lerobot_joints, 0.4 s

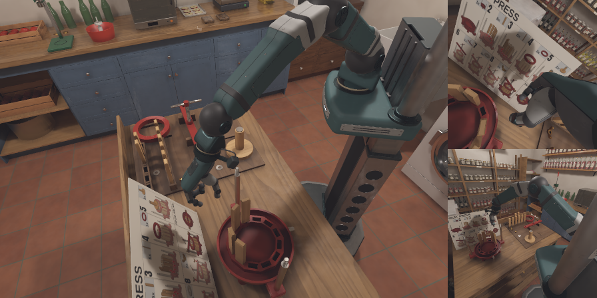R joints -49 49 72 36 22, 479 521 194, -30 -1 -95, 82 50 -27, 22, tips 15 21 125, 15 72 125, 6 43 74. Torso joints 753. Base. Camera 330 876 774, 18 -68 -71, -98 -21 -5
{"j1.pos": -49.0, "j2.pos": 48.7, "j3.pos": 72.4, "j4.pos": 36.4, "j5.pos": 21.5, "grip.pos": 23, "thumb_x.pos": 14.9, "thumb_y.pos": 21.0, "thumb_z.pos": 124.7, "index_x.pos": 15.3, "index_y.pos": 72.3, "index_z.pos": 125.1, "middle_x.pos": 5.8, "middle_y.pos": 43.0, "middle_z.pos": 73.8, "t1.pos": 752.8, "forward.pos": 0.0, "left.pos": 0.0, "turn_left.pos": 0.0}

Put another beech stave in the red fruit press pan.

{"j1.pos": -40.6, "j2.pos": 46.7, "j3.pos": 77.5, "j4.pos": 28.4, "j5.pos": 12.0, "grip.pos": 22, "thumb_x.pos": 15.4, "thumb_y.pos": 20.5, "thumb_z.pos": 124.7, "index_x.pos": 15.2, "index_y.pos": 71.9, "index_z.pos": 125.1, "middle_x.pos": 6.2, "middle_y.pos": 43.5, "middle_z.pos": 73.6, "t1.pos": 752.8, "forward.pos": 0.0, "left.pos": 0.0, "turn_left.pos": 0.0}
